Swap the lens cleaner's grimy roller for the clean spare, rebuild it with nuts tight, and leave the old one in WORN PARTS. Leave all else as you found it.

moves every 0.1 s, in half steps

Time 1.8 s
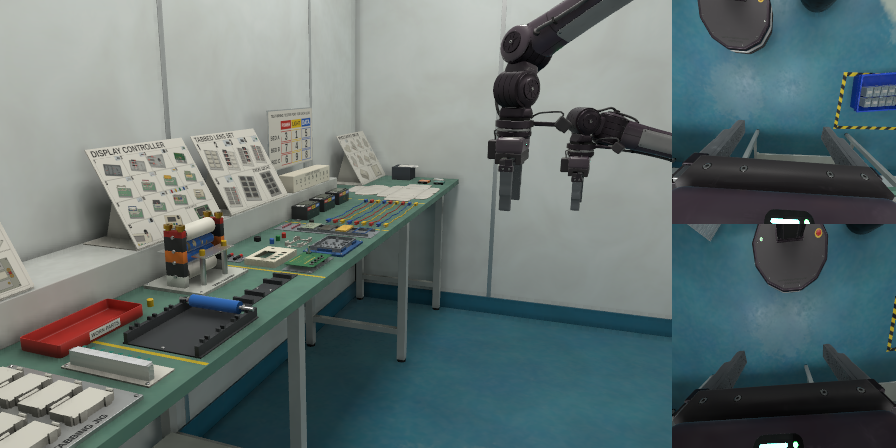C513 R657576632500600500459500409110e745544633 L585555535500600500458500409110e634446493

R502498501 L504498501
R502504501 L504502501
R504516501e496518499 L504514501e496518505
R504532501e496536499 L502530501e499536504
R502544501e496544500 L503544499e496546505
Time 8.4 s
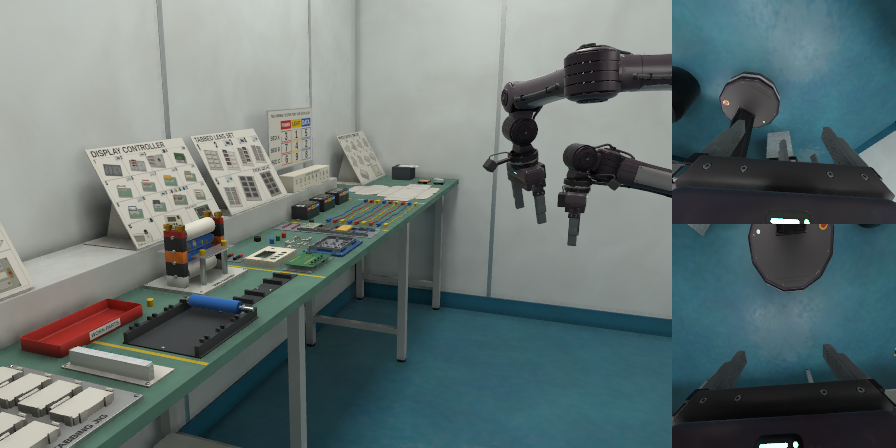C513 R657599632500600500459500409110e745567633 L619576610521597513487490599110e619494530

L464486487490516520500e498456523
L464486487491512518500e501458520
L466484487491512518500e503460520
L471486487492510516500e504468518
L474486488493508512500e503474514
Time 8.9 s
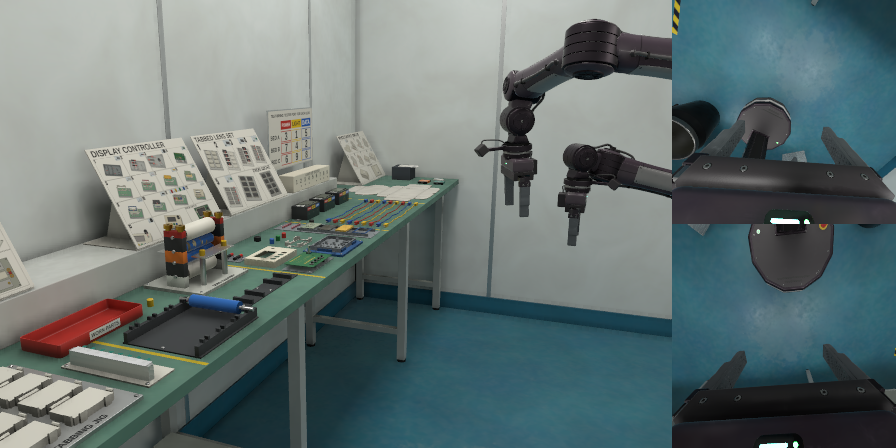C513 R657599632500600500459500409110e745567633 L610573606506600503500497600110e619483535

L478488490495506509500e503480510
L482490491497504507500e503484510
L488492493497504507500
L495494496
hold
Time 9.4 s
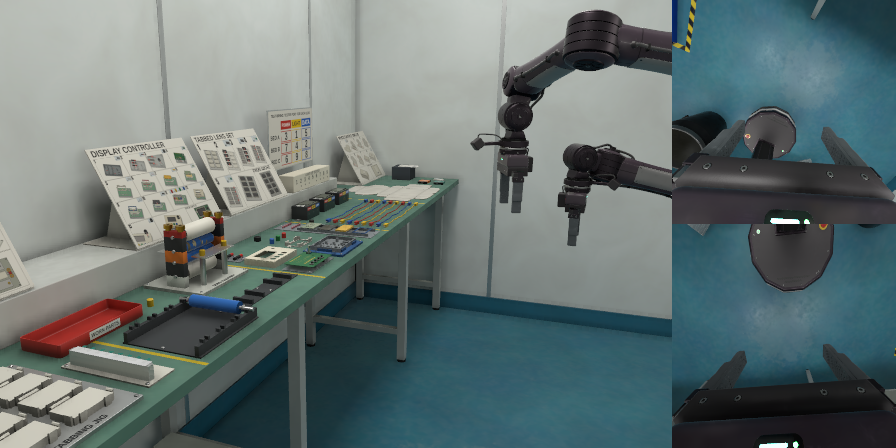C513 R657599632500600500459500409110e745567633 L606571604500600500504500600110e620479536

L503498499
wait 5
L504498500
hold
L504498500
hold
hold
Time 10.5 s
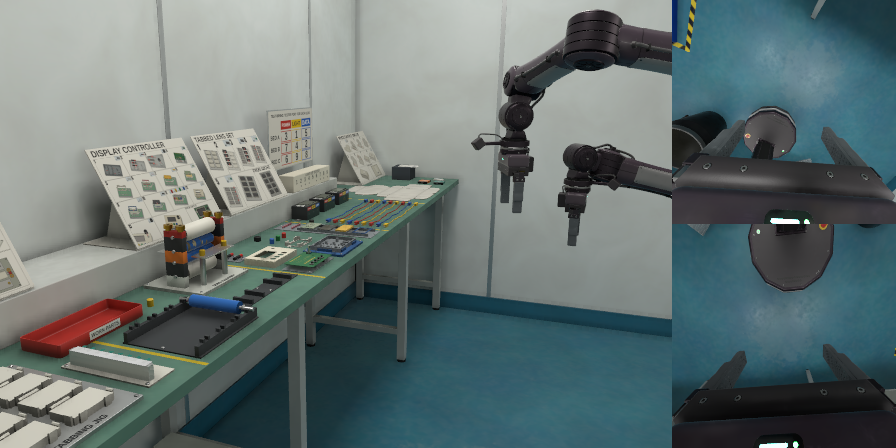C513 R657599632500600500459500409110e745567633 L606571604500600500504500600110e620479536

hold
R498498499501500503500
R488498498502502507500
R478496496505504510500
R468492494505504515500
R455490494505506521500
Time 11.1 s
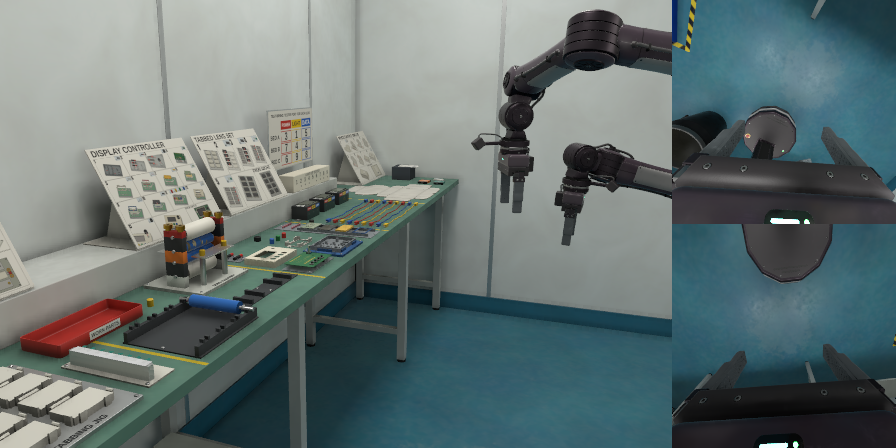C513 R652598631493600503457500410110e744567637 L606571604500600500504500600110e620479536

R445488488505508526500
R438484483504508529500
R434482477502508535500
R432480470499506538500
R433478462494506538500
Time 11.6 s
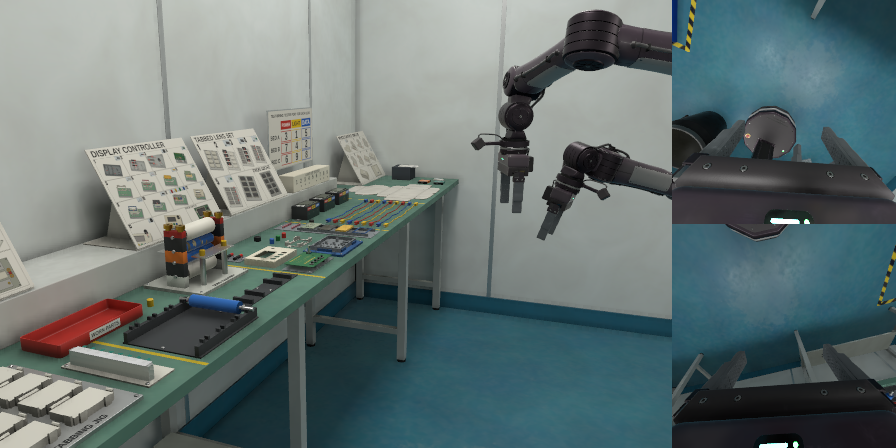C513 R634594626465593507452488413110e738566648 L606571604500600500504500600110e620479536

R436478455490506539500e472490547
R441480448483502539500e469484555
R450484441478498537500e469480559
R459488433473492533500e466474562 L502498501
R467490428471484527500e459466564
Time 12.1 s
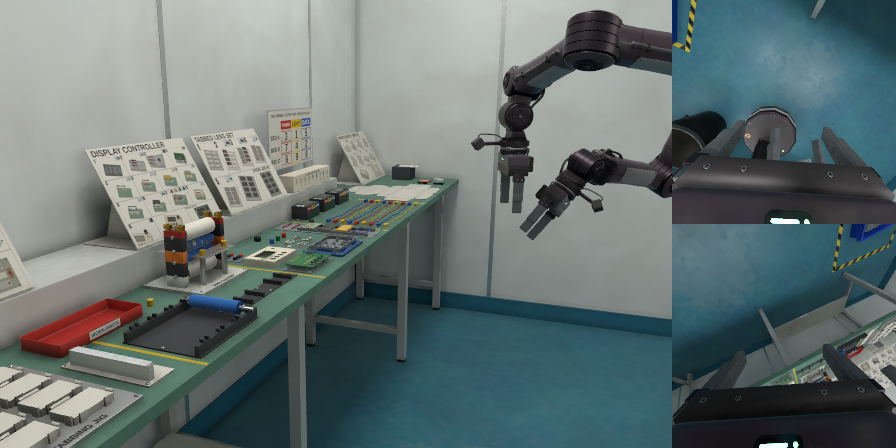C513 R619589611436576494460459418110e729561664 L606571604500600500504500600110e620479536

R478490428471476519500e450458560
R490492434479468511500e443452555
R500494449488464504500e439448550
R509502465493466497500e438442547
R516510480495468490500e441436544
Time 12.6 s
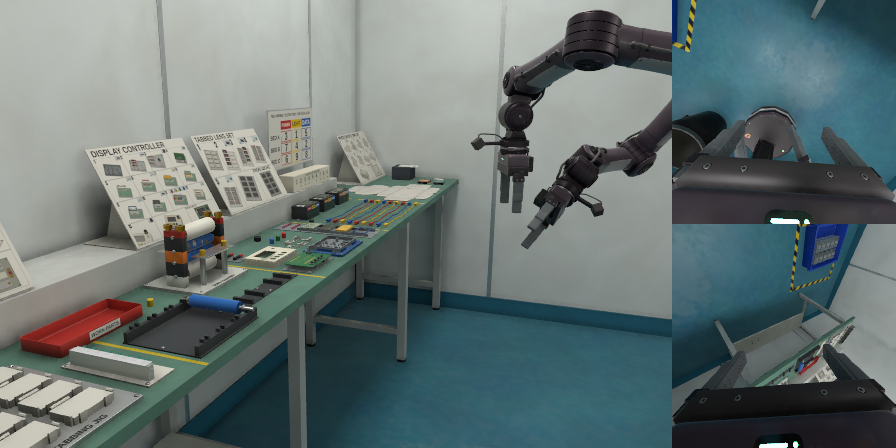C513 R616588596436567463486442419110e714547679 L606571604500600500504500600110e620479536

R522514500501468485500e443430538
R523512519509470482500e445426533
R521510536515474482500e447426527
R518506549518476481500e451424522
R515500561520480480500e455422517
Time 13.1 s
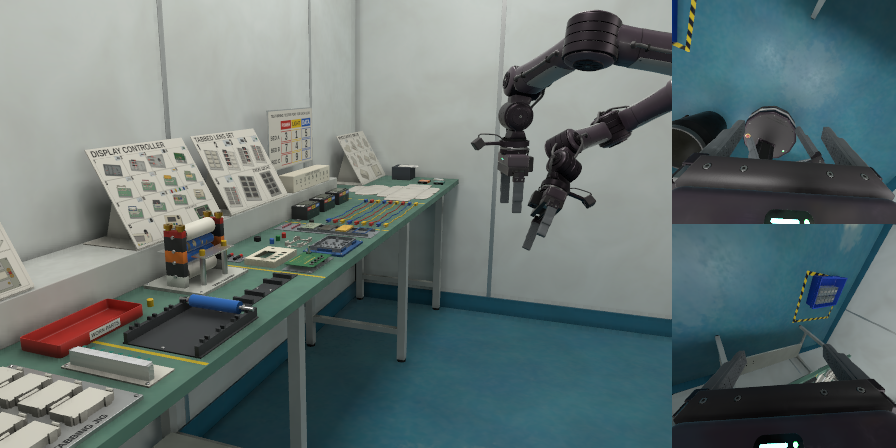C513 R621592602458579456499451413110e701528688 L606571604500600500504500600110e620479535

R516494572523486479500e461420513
R516490583524492477500e465422508
R514482588524496477500e472426507
R515476591524500477500e477428504
R515470591523504479500e480430501
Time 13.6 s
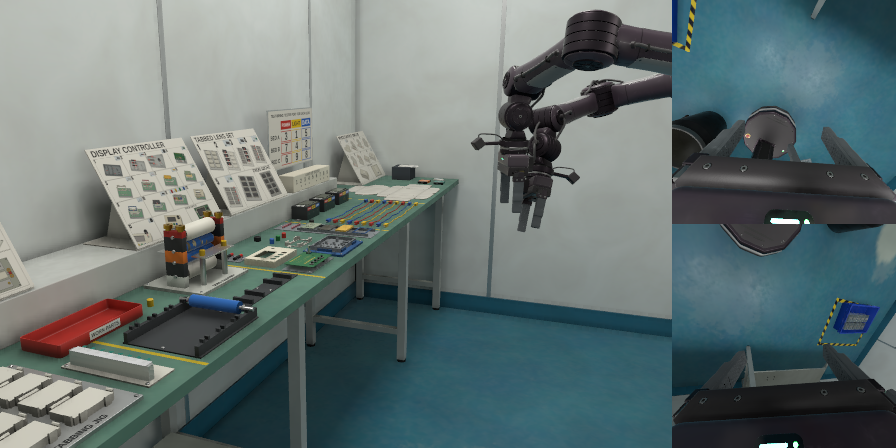C513 R624589623477593470498469405110e693506692 L606571605500600500504500600110e620479535

R516466589522508481500e489432502
R516462583522510482500e490442498
R514460576518512485500e493446497 Le500502506
R515460568516512487500e496450499
R514464559513512488500e497458497
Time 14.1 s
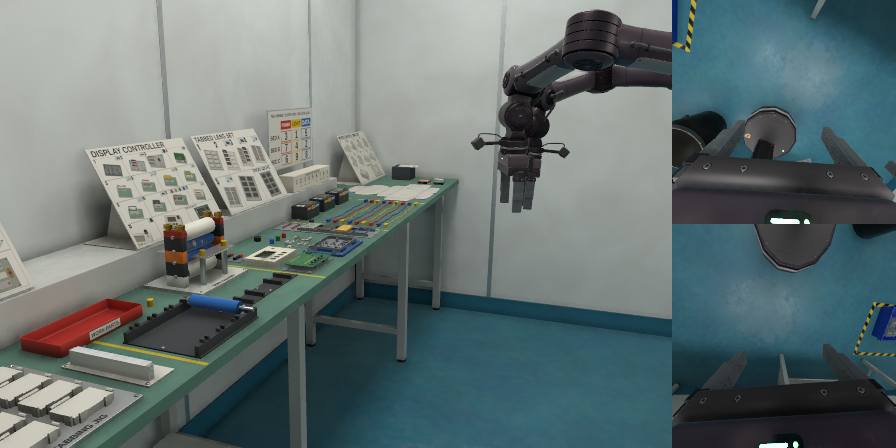C513 R628578648493599491484490402110e692490693 L606571605500600500504500600110e620478535

R513468550512510490500e496466494
R512470541510510491500e498470495
R510474529507508494500
R507482520506506496500
R507490511
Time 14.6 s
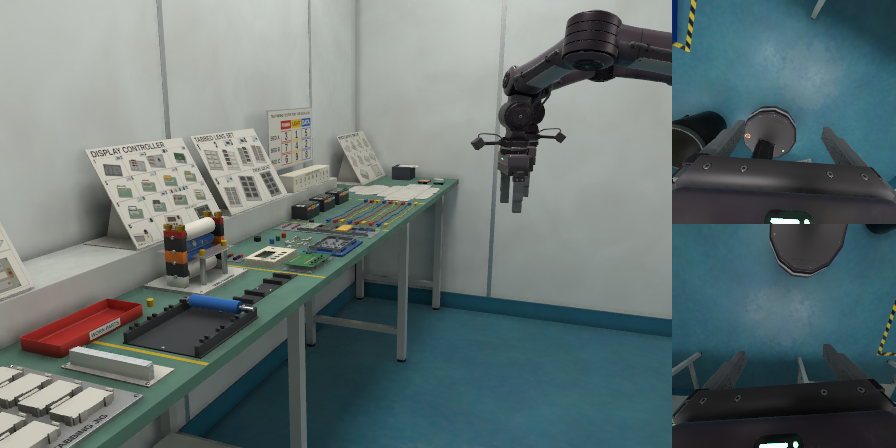C513 R630571659500600499475499403110e693483693 L606571605500600500504500600110e620479535

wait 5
R503498497
hold
hold
hold
R503498499500500500488e496492494 L503498499500520500495e504480517
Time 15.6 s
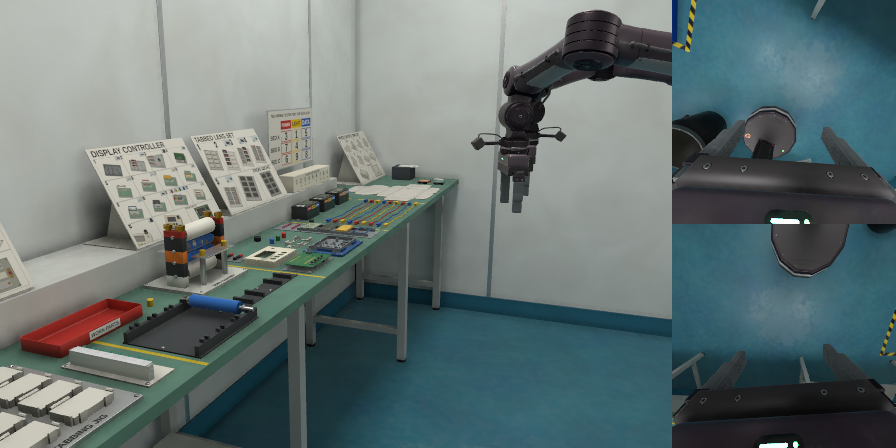C513 R631571659500600500475500403110e693482693 L606571605500600500504500600110e620479535

R503498499500500500461e496488494 L503498499500546500484
Re494488493 L503498499499574502500e507474515
R505498498500500500460 L503500497499596502478
R503498497500500500460e496488494 L503498499500608500500
R503500499502500501460e495484492 L501498498500612500489
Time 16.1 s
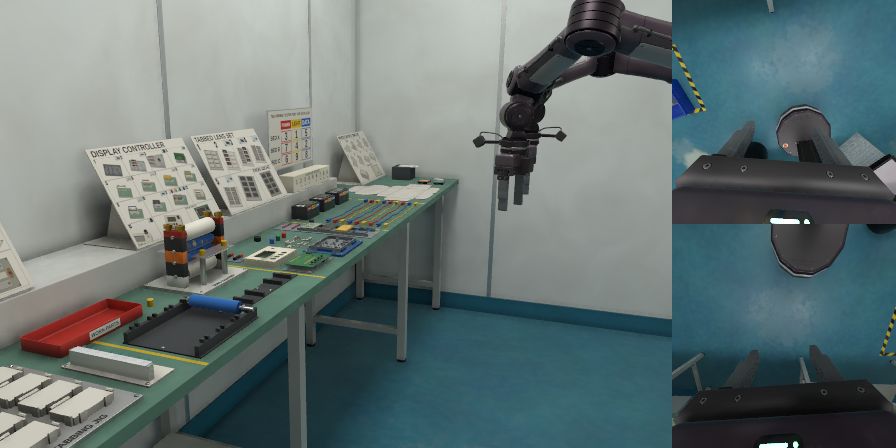C513 R631571659500600500475500403064e693479692 L606571605500600500570500571083e622471538

R503498499502500501470 L501498498500614500500
R503498499 L503498499500614500489
L503498499500614500500e506486513
L503498499500614500489e503494510
L503498499500614500500e502498507
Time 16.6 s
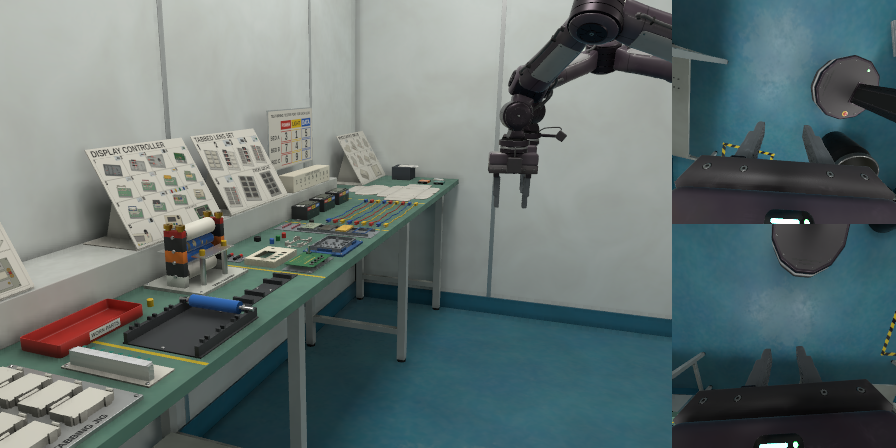C513 R631571659500600500475500403034e693478692 L606571605500600500596500471049e624466540

L501498496500614500489e502500507
L501498496500612500500
L503498499500604500496
L502498501500580500500
L503498499498554499500
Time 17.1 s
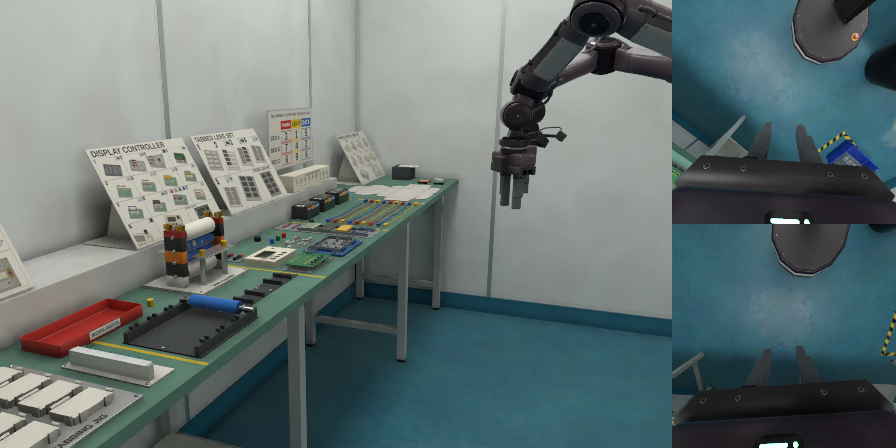C513 R631571659500600500475500403034e693478692 L606571604500600500536500407034e626462542

L503498499500528500500
L503500499500508500500
L501500496
hold
hold
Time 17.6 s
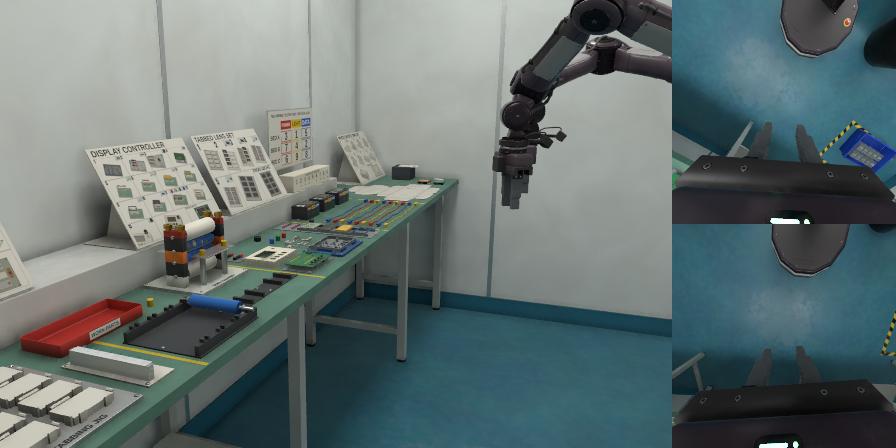C513 R631571659500600500475500403034e693478692 L606571604500600499518499402034e626461543

hold
hold
L501498498
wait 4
B502501500
B505502500
B509503500
B511503501
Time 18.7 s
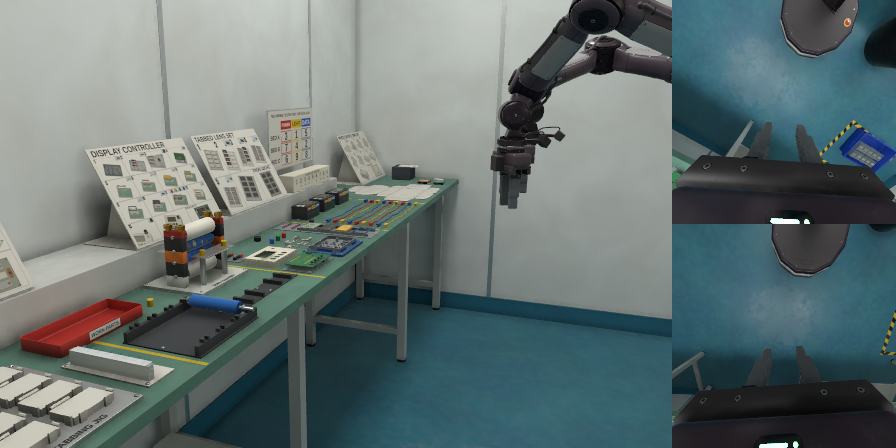C513 R629570659500600500475500403034e691478692 L604570605500600499519500402034e624461543

B514504501
B516506500
L503498497 B518507500
B521507501
B523507501
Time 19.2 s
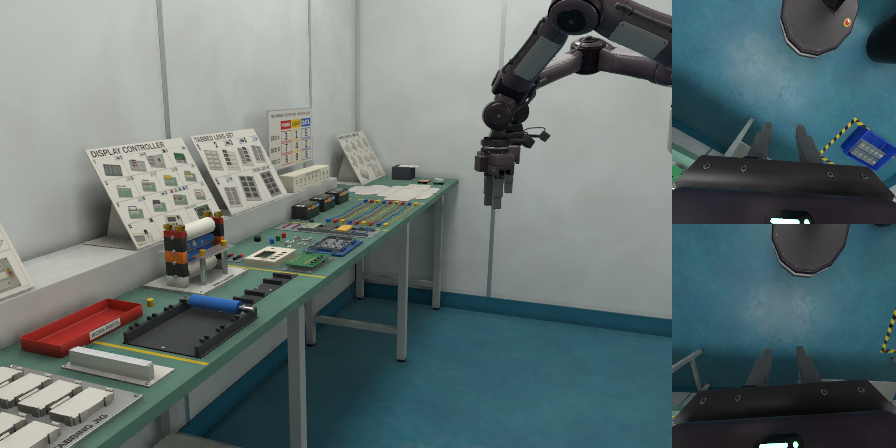C513 R619571660500600500475500403034e681478693 L594570605500600499519500402034e614461544

B525509501
B528510501
B531510501
B532511501
B534512501
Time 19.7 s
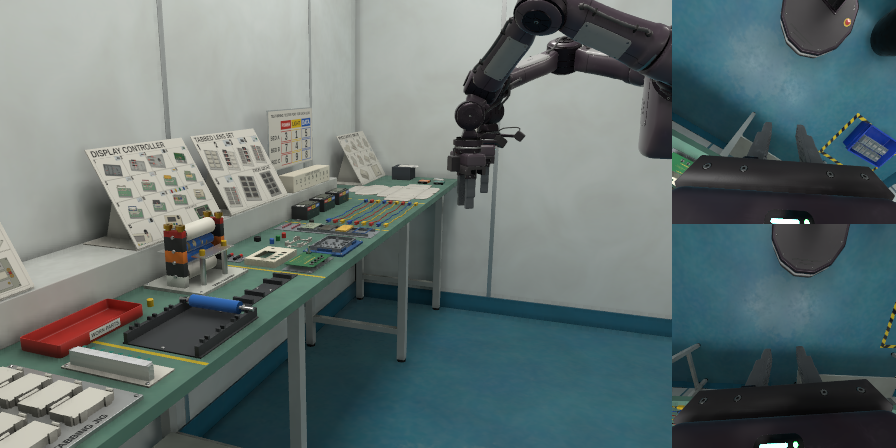C513 R602571661500600500476500403034e664478694 L577571606500600499519499402034e598461545

B536512501
B538512501
B539513501
B541514502
B543515502
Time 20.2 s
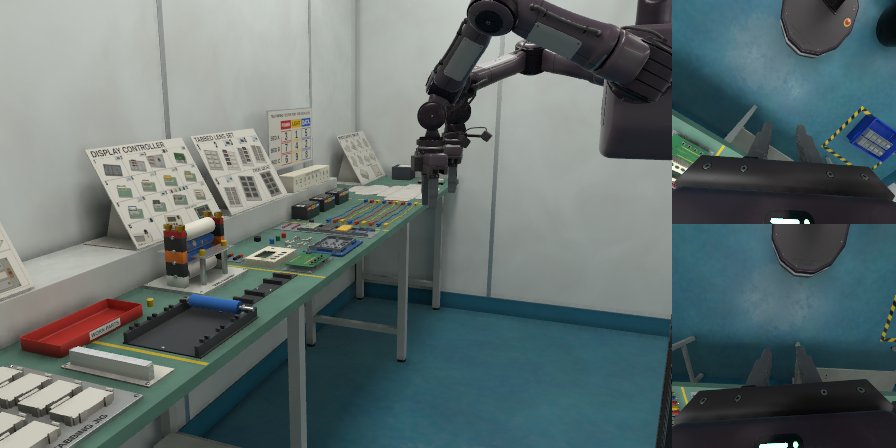C513 R579571663500600500476500403034e641478696 L555571608500600499520499402034e576461546

B544515501
B545516501
B546516502
B546516502
B547516502
